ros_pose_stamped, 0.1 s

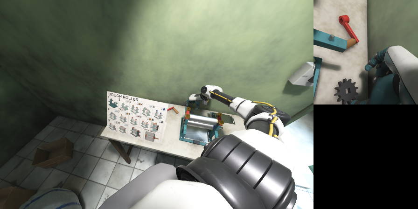R 368 -599 86, -1 -4 -100, 94 33 -3, 41, tips 16 8 125, 15 85 125, 6 43 74, -10 40 66, -22 39 59. Base. Head -34 47. Camera 56 -52 720, 56 -38 -73, -56 -83 0
pose: {position: {x: 0.3681, y: -0.5991, z: 0.0858}, orientation: {x: 0.577, y: 0.817, z: -0.021, w: 0.007}}
gripper: {position: 0.0410}
thumb: {thumb_x: 0.0155, thumb_y: 0.0079, thumb_z: 0.1245}
index: {index_x: 0.0154, index_y: 0.0847, index_z: 0.1254}
middle: {middle_x: 0.0058, middle_y: 0.0431, middle_z: 0.0745}
ring: {ring_x: -0.0099, ring_y: 0.0401, ring_z: 0.0661}
little: {little_x: -0.0216, little_y: 0.0392, little_z: 0.0593}
base: {forward: 0.0000, left: 0.0000, turn_left: 0.000}
head: {pan: -0.594, tilt: 0.820}

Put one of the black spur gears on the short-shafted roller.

pose: {position: {x: 0.3635, y: -0.6063, z: 0.0772}, orientation: {x: 0.598, y: 0.802, z: -0.001, w: 0.000}}
gripper: {position: 0.0406}
thumb: {thumb_x: 0.0155, thumb_y: 0.0088, thumb_z: 0.1246}
index: {index_x: 0.0154, index_y: 0.0848, index_z: 0.1254}
middle: {middle_x: 0.0058, middle_y: 0.0431, middle_z: 0.0742}
ring: {ring_x: -0.0100, ring_y: 0.0400, ring_z: 0.0652}
little: {little_x: -0.0212, little_y: 0.0385, little_z: 0.0593}
base: {forward: 0.0001, left: 0.0001, turn_left: 0.000}
head: {pan: -0.592, tilt: 0.819}
